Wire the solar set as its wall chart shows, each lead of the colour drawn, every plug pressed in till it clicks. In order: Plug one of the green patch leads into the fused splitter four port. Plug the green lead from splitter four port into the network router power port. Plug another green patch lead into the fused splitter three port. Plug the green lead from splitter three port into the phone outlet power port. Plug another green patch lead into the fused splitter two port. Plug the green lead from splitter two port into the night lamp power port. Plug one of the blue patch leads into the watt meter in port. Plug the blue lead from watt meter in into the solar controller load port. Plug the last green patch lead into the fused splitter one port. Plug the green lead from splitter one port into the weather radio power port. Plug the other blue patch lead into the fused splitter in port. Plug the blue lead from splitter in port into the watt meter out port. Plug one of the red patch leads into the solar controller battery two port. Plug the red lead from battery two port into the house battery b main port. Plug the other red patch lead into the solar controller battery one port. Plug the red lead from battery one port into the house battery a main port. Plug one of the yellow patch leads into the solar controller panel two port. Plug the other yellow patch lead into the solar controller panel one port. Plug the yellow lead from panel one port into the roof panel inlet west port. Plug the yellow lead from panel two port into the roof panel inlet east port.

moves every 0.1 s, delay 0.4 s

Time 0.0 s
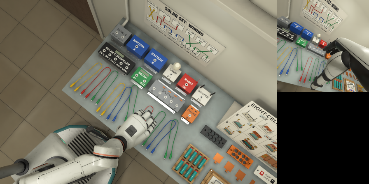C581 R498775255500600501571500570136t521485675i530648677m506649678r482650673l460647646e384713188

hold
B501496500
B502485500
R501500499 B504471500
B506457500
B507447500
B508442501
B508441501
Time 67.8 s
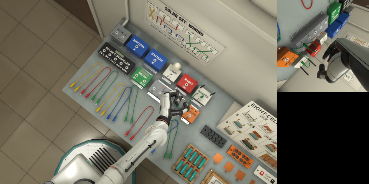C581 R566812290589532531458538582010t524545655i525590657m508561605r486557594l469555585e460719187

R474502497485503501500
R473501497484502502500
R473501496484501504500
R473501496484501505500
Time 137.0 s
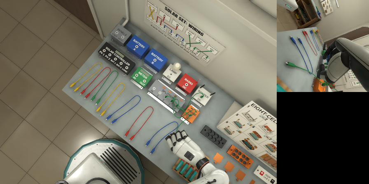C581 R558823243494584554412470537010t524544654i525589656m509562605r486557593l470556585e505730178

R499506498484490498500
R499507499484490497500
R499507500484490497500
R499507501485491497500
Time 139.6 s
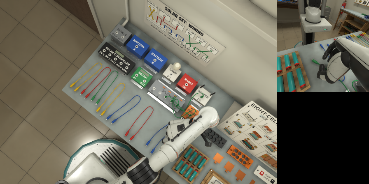C581 R558841234503593463400500493010t524544654i525589656m509562605r486557593l470556585e511749208

R499512497
R499508499
R499505500
R500502500
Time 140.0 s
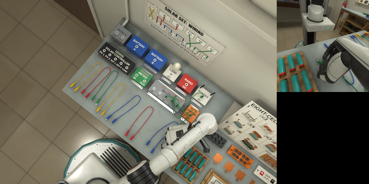C581 R557847227502593463400500493010t524544654i525589656m509562605r486557593l470556585e511747206

hold
hold
R499500499t500502501i500498501
Rt500504501i500496501
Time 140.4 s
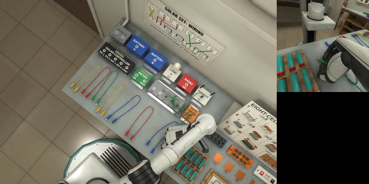C581 R557851227503593463400500493009t524545654i525589656m509562605r486557593l470556585e512748206

Ri500495500
Rt500503500i501495500
Rt500503500i501495500
Ri500495500
Rt499503500i500495500
Rt499503500i500499500
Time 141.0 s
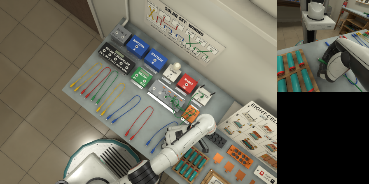C581 R557851227503593463400500493004t525548655i525585656m509562605r486557593l470556585e511748206

Rt499501499i500498499l500500499
Rt500504498i501495497m500500497r500501497l500500497
Rt501508496i502490495m500500495r500500496l500500496
Rt501509496r500500496l501501496
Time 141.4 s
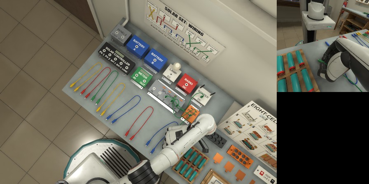C581 R557851227503593463400500493000t525551655i526580657m509562605r486557593l470556585e511748206

Rt501510496i501491496m500500495r500500496l501501496
Ri501492496m500500496r500500496l501501497
Rt502510496m500500496r500501496l500501497
Ri502491496m500500496r499501496l500501497
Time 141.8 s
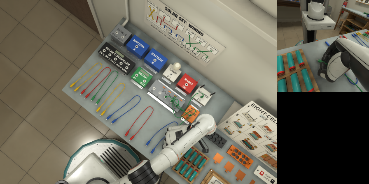C581 R557851227503593463400500493000t525552653i526577655m509562601r486557590l470556581e511748206

R499499499m500500496r499501496l500501497
R499492498502502499500m500500496r500501496l500501497
R500484497506503499500t502509496i501493496m500501496r500501497l500501497
R500476496510505499500t501507497i500494497r500502498
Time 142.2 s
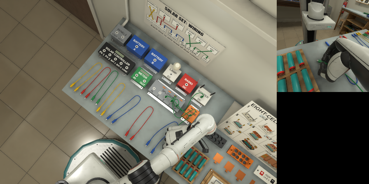C581 R557851227503593463400500493000t524552654i526577656m509562596r486558585l470558577e511748206

R499473497514508499500t501506497i500495497m500502498
R498471500517509499500t502508497i501494497r499502499
R497471505518508499500t502509496i501493496r499502499
R495474512518506499500t502510496i502492496
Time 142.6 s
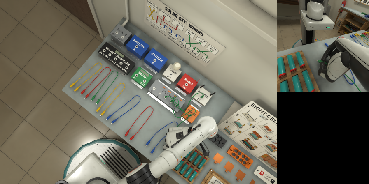C581 R557846226503595468400501496000t525552654i527577656m510563590r486559580l469559573e510745204

R493477518518505499500t502510495i502491495
R491481522518504499500t502511495i502490495
R490483525519503499500
R489485528519503499500
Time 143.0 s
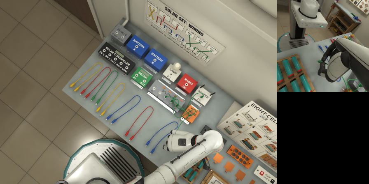C581 R556835229502600492400503508000t525552654i526577656m510564589r486561579l469559572e504734193

R489486530519504499500
R489487532519504499500
R488488534519503499500
R487488536520503499500
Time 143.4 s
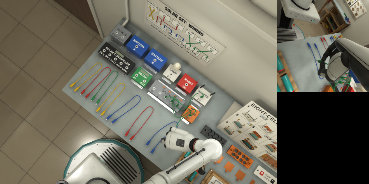C581 R552826241505598520401502515000t525553654i527577656m510564589r486561579l469559572e497727187

R486488539520504498500
R486488541520504498500
R485489544519504497500
R486489548519504497500
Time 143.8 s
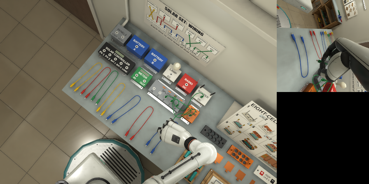C581 R548821257508589545402499520000t525553654i527577656m510564589r486561579l469559572e491723184

R487489550519504496500
R491491550518505495500
R493492551516505495500
R497494553515505495500
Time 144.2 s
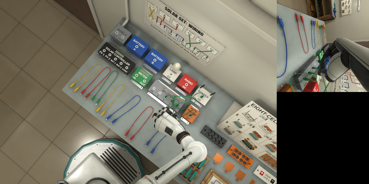C581 R542815277515573567404496526000t525553654i527577656m510564589r486561579l469559572e486721184

R503496553514506494500
R512501551513508493500
R520506547511510493500
R525513543509511494500
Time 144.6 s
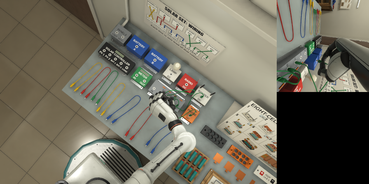C581 R540810300525554580405496532000t525553654i527577656m510564589r486561579l469559572e484721187

R524520538507511495500
R517528527503510497500
R508533514500508498500t503511495
R502529505499505500500
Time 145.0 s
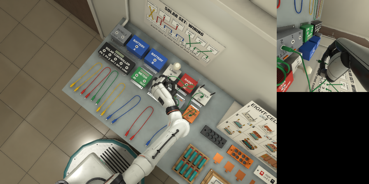C581 R547810322540537584410498544000t525553654i527577656m510564589r486561579l469559572e487725196

R499523501499503501500
R499514500
R499505499t503508497i501494497
Rt502505498i500497499
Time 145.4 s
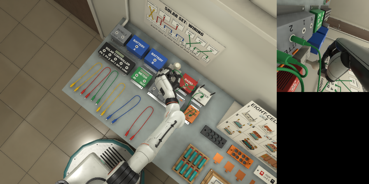C581 R554823332552534578417500555000t525553654i527577656m510564589r486561579l469559572e492733206

hold
hold
R499505499
R498510499
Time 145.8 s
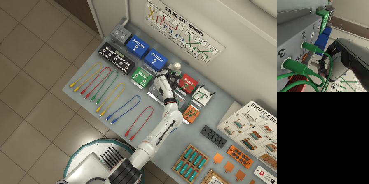C581 R554828332553535577418500557000t525553654i527577656m510564589r486561579l469559572e494735208

R498509499501500500500
R499504499
R500503499
R500504499
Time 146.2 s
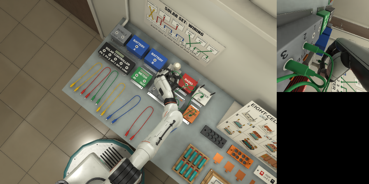C581 R554829332553535577418500557000t526552654i526577657m510564589r486561579l469559572e494735209

R500504499
R500503499
Ri501496498
Rt500507497i502493497
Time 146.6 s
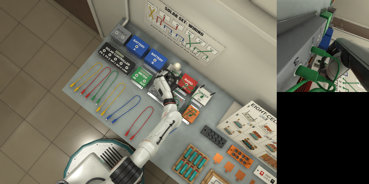C581 R554832332553534577418499557000t526552654i526577657m510564589r486561579l469559572e495737210

Rt500508497i502492496
Rt500509496i501491495
Rt500511495i501490494
Rt501512495i502489494
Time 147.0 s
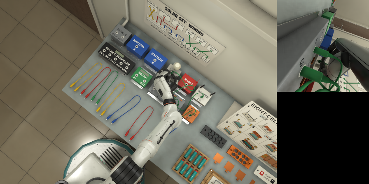C581 R554833332553534577418500557000t525552654i526577657m510564589r485561579l469559572e496737210

hold
hold
R499500499
hold
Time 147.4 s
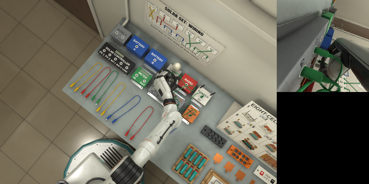C581 R554833332553534577418500557000t524553655i526577657m510564589r486561579l469559572e496737210

hold
R500501499500500501500t501514493i502486492m500500501
R501503498500500502500t503521489i504480488
R501507498500500502500t503522488i504479487
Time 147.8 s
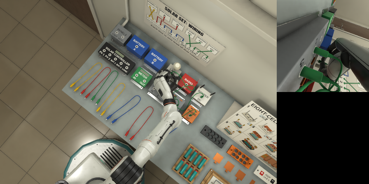C581 R554833332553534577418500557000t525553655i527577657m510564589r486561579l469559572e495737210

R501510498i505478486
R500512498500500501500
R500513497
hold
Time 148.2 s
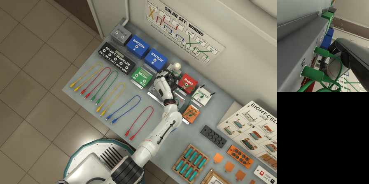C581 R554833332553535577418498557000t524553655i526577657m510564590r486561579l469559572e496738210

hold
R499503498
R498499499
R498498499
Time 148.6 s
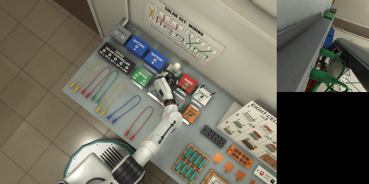C581 R555836332552535578418498557000t523554654i526578657m510564590r486561579l469559572e497739211

hold
R499499499t504521489i504479487m500500499
Rt504518491i504483489l500500499
Ri504482489
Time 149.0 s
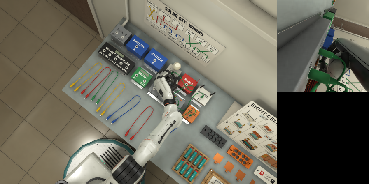C581 R555836332552536577418498557000t523554655i526577657m510564590r486561579l469559572e497739211

Rt503513493i503488492m500500503r500499502l501499502
Rt502504497i501498496m499499506r500497509l501498505
Rt501497499i499506499m499496512r500497508l501497510
Rt501496500i499507500m500499512r500498510l501498506
Rt501496501i499506501m500500508r500499507
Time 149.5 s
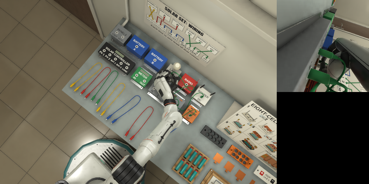C581 R554835332552535577418498557000t523553655i526577658m510564589r485561579l468559572e497739211

Ri499502500m500500503r500499504l501500502
Rt500498500m500500502r500500502
R500499499i500499500l500500503
hold
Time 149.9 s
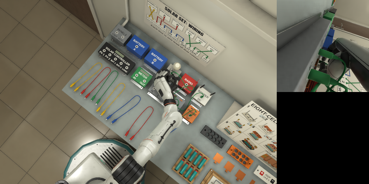C581 R554836332552536577418497557000t524551654i526582656m509561601r486558589l469556581e497739211

hold
Rt500501500
R499498498
R498496496
R497493494
R496490492
R494485491
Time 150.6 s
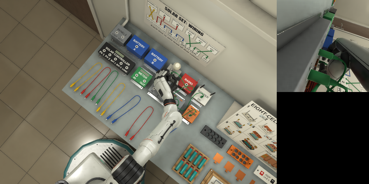C581 R554836332552536577418498557003t524548654i525584657m509562605r486557594l469556584e497739211

R495478493501502499500
R497471496501505497500
R494466496499509496500
R488464493497513495500
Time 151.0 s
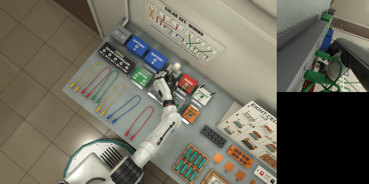C581 R553833330552535577418497557002t525549654i525584657m509562605r486557594l469556584e495736209

R479470487495515496500
R472478482493515498500
R469486478491513500500
R468491477490511501500
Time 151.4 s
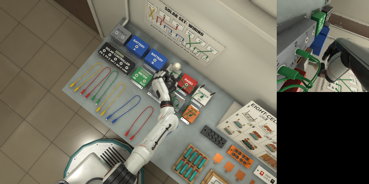C581 R551822328559533574422500563002t525549654i525584657m509562605r486557594l469556584e488729204

R468494476490510502500
R468496476489509503500
R468498477489508505500
R468499477488507506500
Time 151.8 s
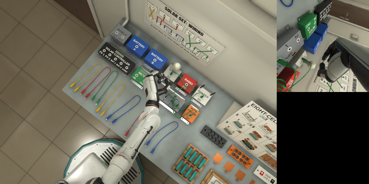C581 R542813320574537556437509577002t524549654i525584657m509562605r486557594l469556584e471718192

R470500477488506508500
R470501477488505510500
R470502478488504511500
R469502478487503513500
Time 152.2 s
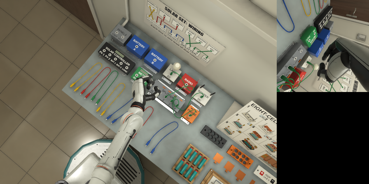C581 R528812309579548539447519583002t524549654i525584657m509562605r486557594l469556584e460714181

R473503478488503515500
R477505480489502515500
R479506482489502516500
R481507483490502517500
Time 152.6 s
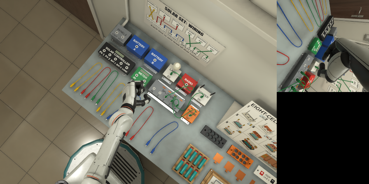C581 R515813298574563525450527582002t524549654i525584657m509562605r486557594l469556584e455713172

R484508485491502517500
R485509485491501517500
R486510486491502517500
R488511487492502517500
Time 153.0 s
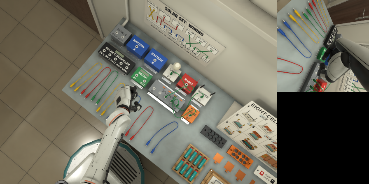C581 R503816288559580511445530578002t524549654i525584657m509562605r486557594l469556584e454712169

R490512488493502517500
R491513489493502517500
R492513490493503517500
R493515491494503518500
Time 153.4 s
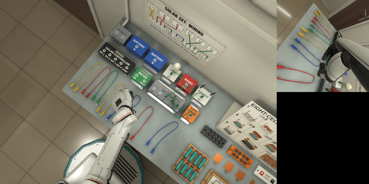C581 R494821281538593499440526575002t524549654i525584657m509562605r486557594l469556584e456713173

R495516492495504518500
R497516493495504517500
R497517493495504517500
R498518494496504517500
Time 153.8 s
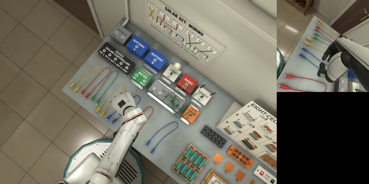C581 R488827276514598488436518575002t524549654i525584657m509562605r486557594l469556584e460714180

R497517494496504515500
R496516494496503511500
R498510496498502506500
R499503498
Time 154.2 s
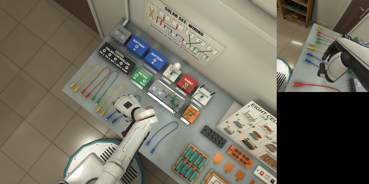C581 R484833273488597481437507577002t524549654i525584657m509562605r486557594l469556584e468717189

hold
hold
hold
hold
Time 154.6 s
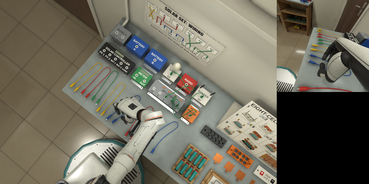C581 R482840271470593477440500580002t524549654i525584657m509562605r486557594l469556584e475721196

hold
R500500498
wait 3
R494500494t500495500i499505499
R486501489
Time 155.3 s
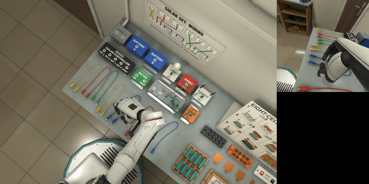C581 R482840271470593478440500580002t524549654i525584657m509562605r486557594l469556584e475721196

R479502484
R476503481
R472504479
R472506478
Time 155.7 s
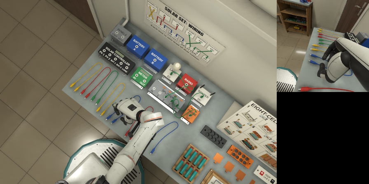C581 R480840269470593477440500580006t524547654i525587656m509562605r486557594l469556584e475720195

R476509481500501500500
R482513486500501501500
R490515492
R497514496
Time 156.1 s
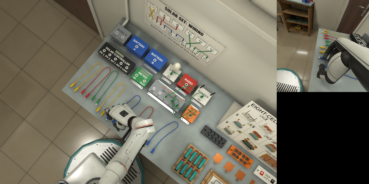C581 R469842261471593478440500580010t524544654i525589656m509562605r486557594l469556584e469717189

R504508502
R509502505
R511500507
R511500507
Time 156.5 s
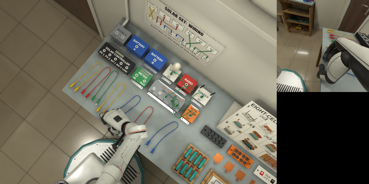C581 R463848256470593478440500580010t524544655i525589656m509562605r486557594l469556584e467716187

R510500507i500500501
R510499506
R510499507
R510500506
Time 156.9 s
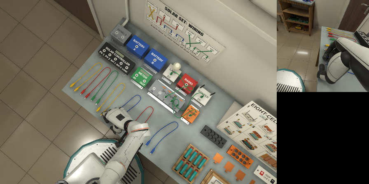C581 R466850259470593478440500580010t524544655i525589656m509562605r486557594l469556584e470717190

R511500507
R510501506
R506502504
R502503500
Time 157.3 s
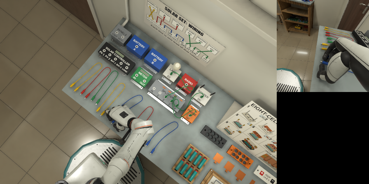C581 R471850262470593478440500580010t524544654i525589657m509562605r486557594l469556584e472719193

R501503499i499500500
hold
hold
hold
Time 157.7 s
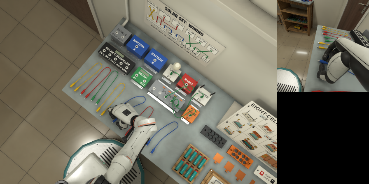C581 R474850265469593478440499580009t524544654i525588656m509562605r486557594l469556584e474720196

Rt500505500i500496501
hold
Rt500504500i500496500
Rt500503500i500495500
Ri500495500
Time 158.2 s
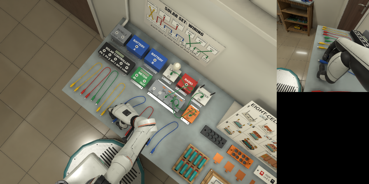C581 R474850264469593479440499580009t524544654i525588656m509562605r486557594l469556584e475720196

Rt500503500
Rt500503500i501495500
Rt500503500i501495500
Rt500504500i500495500
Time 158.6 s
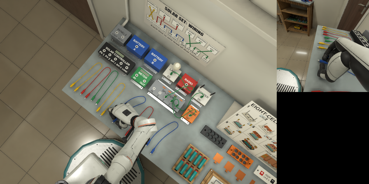C581 R474850265469593479440499580002t525550655i525585657m509562605r486557594l469556584e475720196

Rt500501499i499499499r500500499
Rt501503498i500497498m500500498r500500497l501500498
Rm500500496r500500496l501500497
R498501497m500500496r500500496l501500497
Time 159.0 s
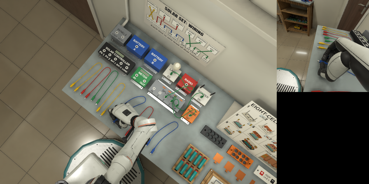C581 R474850265469593479440499580000t524553655i527579657m509562605r486557594l469556584e475720196

R495500495m500500496r500501497l500500498
R491500492
R490499492t500504498m500500497r500501497l500501498
R492498493i501496498m500500497l501501498
